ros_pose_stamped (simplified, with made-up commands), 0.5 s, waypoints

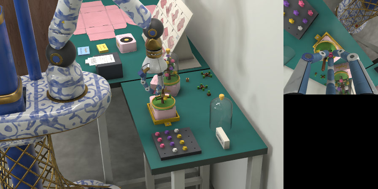R 388 -103 126, 0 1 -100, -27 96 1, 13, tips 0 -14 146, 12 7 146, -13 7 146. Base. Camera 88 -1597 1053, 14 84 -53, 98 -19 -5
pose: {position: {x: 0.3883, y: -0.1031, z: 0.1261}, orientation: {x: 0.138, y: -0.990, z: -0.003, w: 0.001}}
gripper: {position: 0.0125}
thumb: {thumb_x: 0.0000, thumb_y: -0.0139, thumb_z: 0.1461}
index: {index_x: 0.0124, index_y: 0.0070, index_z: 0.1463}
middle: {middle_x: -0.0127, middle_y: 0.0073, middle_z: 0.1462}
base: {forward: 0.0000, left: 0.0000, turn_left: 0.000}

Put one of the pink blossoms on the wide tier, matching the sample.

pose: {position: {x: 0.3887, y: -0.1021, z: 0.1195}, orientation: {x: 0.138, y: -0.990, z: -0.003, w: 0.001}}
gripper: {position: 0.0000}
thumb: {thumb_x: 0.0000, thumb_y: -0.0113, thumb_z: 0.1449}
index: {index_x: 0.0077, index_y: 0.0041, index_z: 0.1448}
middle: {middle_x: -0.0090, middle_y: 0.0055, middle_z: 0.1444}
